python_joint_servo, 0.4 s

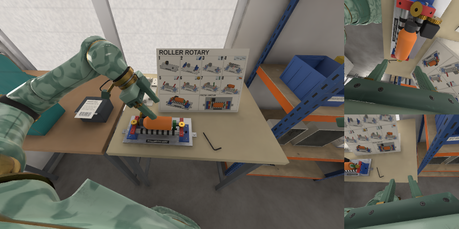R joints 120 80 -86 132 -111 89 -1, 432 -278 285, 50 28 -82, 49 -87 1, 34. L joints 57 61 -38 129 -119 99 136, 414 192 173, 16 -50 -85, 95 31 0, 72. Torso joints 305. Base. Head 20 49. Camera 152 27 487, 61 23 -76, 35 -94 0
right.servo_j([2.094, 1.403, -1.492, 2.310, -1.932, 1.545, -0.010])
right.gripper.move(0.034)
left.servo_j([1.002, 1.061, -0.659, 2.246, -2.075, 1.733, 2.379])
left.gripper.move(0.072)
torso.move(0.305)
base.move(0.000, 0.000, 0.000)
head.move(0.355, 0.860)

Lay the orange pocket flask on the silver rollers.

left.servo_j([1.069, 1.064, -0.640, 2.234, -2.037, 1.795, 2.365])
head.move(0.353, 0.859)
